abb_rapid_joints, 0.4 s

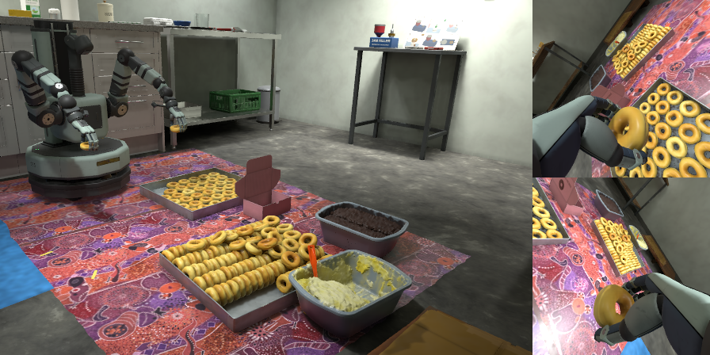R joints 166 20 3 116 13 -12 -21, 507 -259 377, 0 0 -100, 100 8 0, 61, tips 13 2 105, 18 76 106, 3 76 105, -10 72 102. L joints 163 -2 -18 116 -19 -11 -10, 505 256 377, 0 0 -100, -100 9 0, 60, tips 12 -3 104, 18 -76 105, 3 -76 105, -11 -70 102. Torso joints 18. Base. Camera 2083 -1266 834, -52 79 -31, 83 56 4
T_ROB_R: MoveAbsJ [165.7,20.3,3.1,115.6,12.7,-12.3,-20.5], vmax, fine, tool0;
T_ROB_R: g_MoveTo 60.8;
T_ROB_R: Set_thumb [12.7,2.3,105.2];
T_ROB_R: Set_index [17.6,75.6,105.6];
T_ROB_R: Set_middle [3.4,75.7,105.3];
T_ROB_R: Set_ring [-10.4,71.7,102.4];
T_ROB_L: MoveAbsJ [163.2,-1.7,-17.9,116.2,-19.1,-11.3,-10.0], vmax, fine, tool0;
T_ROB_L: g_MoveTo 60.4;
T_ROB_L: Set_thumb [12.3,-2.6,104.2];
T_ROB_L: Set_index [18.1,-75.7,105.3];
T_ROB_L: Set_middle [3.3,-75.6,105.4];
T_ROB_L: Set_ring [-10.5,-70.4,101.8];
Set_torso [17.9];
Set_base [0.0,0.0,0.0];

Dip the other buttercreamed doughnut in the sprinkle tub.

T_ROB_R: g_MoveTo 57.4;
T_ROB_R: Set_thumb [12.7,4.6,105.4];
T_ROB_R: Set_index [17.6,74.7,105.9];
T_ROB_R: Set_middle [3.4,74.7,105.2];
T_ROB_R: Set_ring [-10.5,72.4,102.4];
T_ROB_L: g_MoveTo 57.2;
T_ROB_L: Set_thumb [12.4,-4.3,104.3];
T_ROB_L: Set_index [18.1,-73.8,105.4];
T_ROB_L: Set_middle [3.3,-75.1,105.4];
T_ROB_L: Set_ring [-10.5,-70.1,101.8];
Set_base [-14.5,21.3,-1.6];
